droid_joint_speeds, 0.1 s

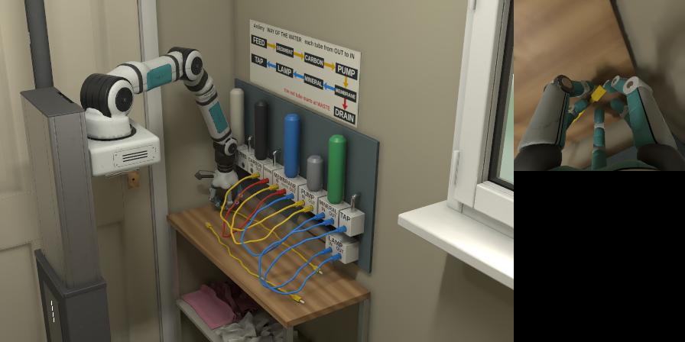R joints -27 81 71 16 22 6, 587 304 830, 5 14 -99, 99 10 6, 40, tips 0 -28 147, 26 -9 147, 16 22 147, -16 23 147, -27 -9 147. Torso joints 935. Base. Camera -578 -1834 1956, 48 79 -38, 85 -52 -1

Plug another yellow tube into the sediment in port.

[0.00, 0.11, -0.12, -0.02, 0.03, 0.00, 0.75, 0.000, 0.000, 0.000, 0.000, 0.000, 0.000, 0.000, 0.000, 0.000, 0.000, 0.000, 0.000, 0.000, 0.000, 0.000, 0.000, 0.000, 0.000, 0.00]
